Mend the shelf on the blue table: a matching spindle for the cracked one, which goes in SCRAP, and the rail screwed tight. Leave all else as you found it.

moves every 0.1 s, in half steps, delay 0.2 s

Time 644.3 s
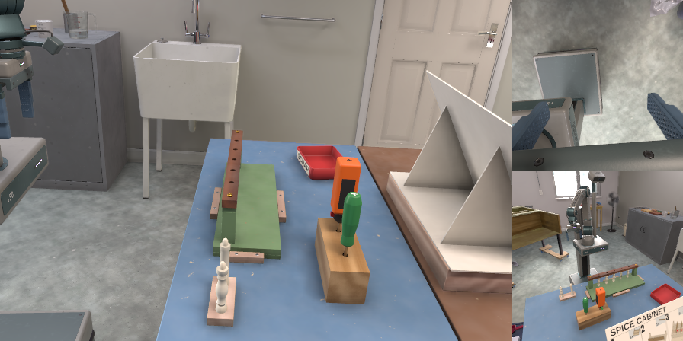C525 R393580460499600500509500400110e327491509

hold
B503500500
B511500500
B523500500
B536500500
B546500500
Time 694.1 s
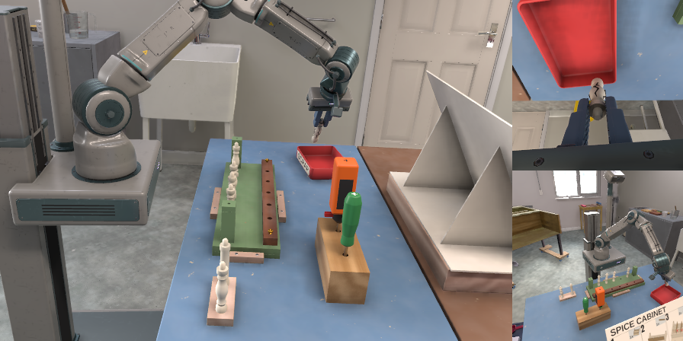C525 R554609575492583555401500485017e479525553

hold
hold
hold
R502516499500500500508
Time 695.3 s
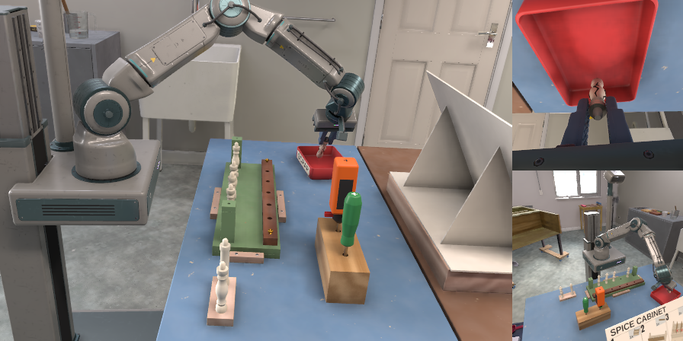C525 R558624577492582557401500485018e486533553

R504530473498500501508e514520498
R506538472498500501500
R505540474
R503540480
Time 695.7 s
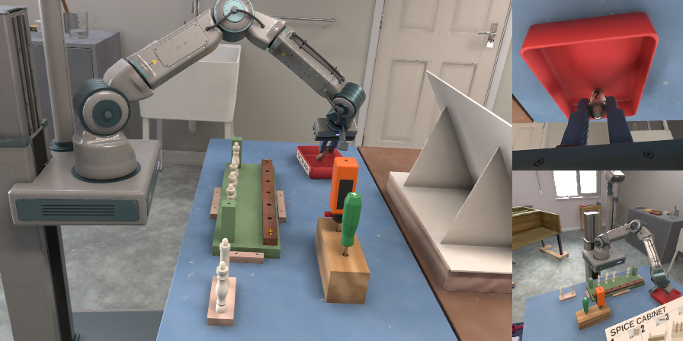C525 R558630572491582557401500485018e489537552

R501542482
R502536488
R501528491500500500515
R500516496
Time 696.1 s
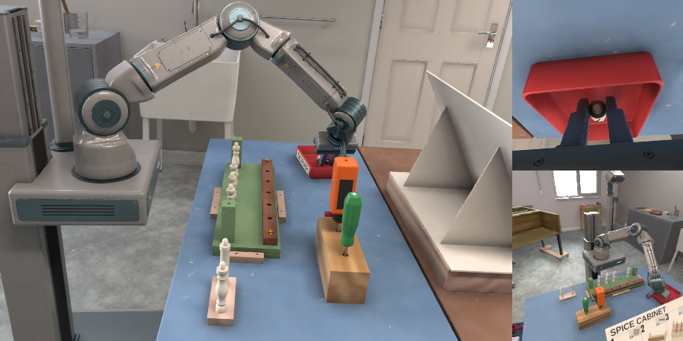C525 R559638568491582557401500485018e492541551

hold
hold
hold
hold
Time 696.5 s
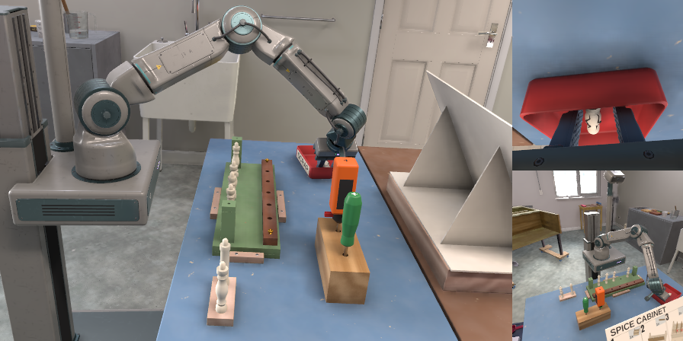C525 R559640568491582557401500485033e493542550

hold
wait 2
R500482500497500499500
R500462500496500500500
R500430500493502499500
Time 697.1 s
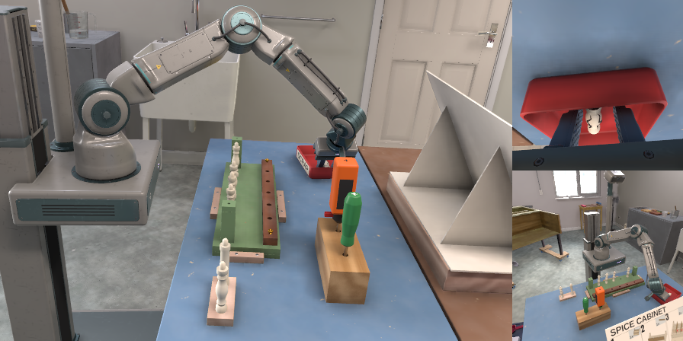C525 R559639568491582557401500485033e492542551

R501410497493502499500e465454510
R498392490491502499500
R491392478489502500511
R481404452487502499500
